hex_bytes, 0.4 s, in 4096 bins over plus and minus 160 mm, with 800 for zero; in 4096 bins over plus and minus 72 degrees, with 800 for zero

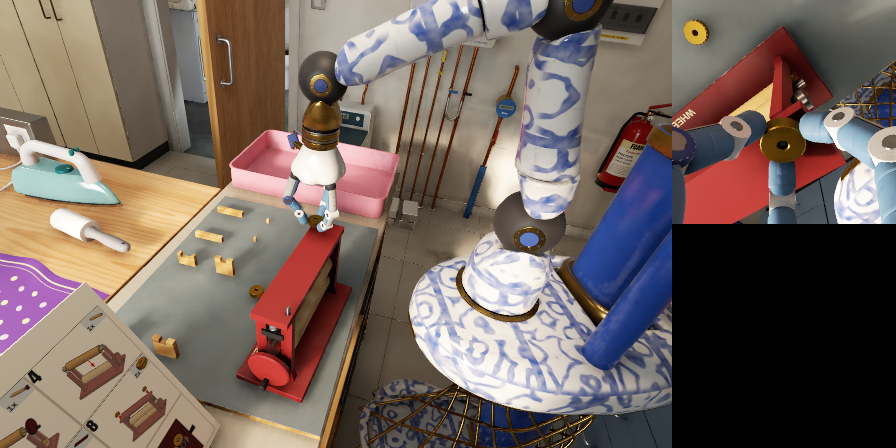R -3 419 577, 1 100 0, 100 -1 6, 26, tips 0 -21 147, 18 9 146, -19 10 147. Base. Camera 621, 5 60 80, 100 -8 0

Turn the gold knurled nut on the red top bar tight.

7FF7FC807800800800AFF8007887F385C83B7FF78F84E7F6800800800
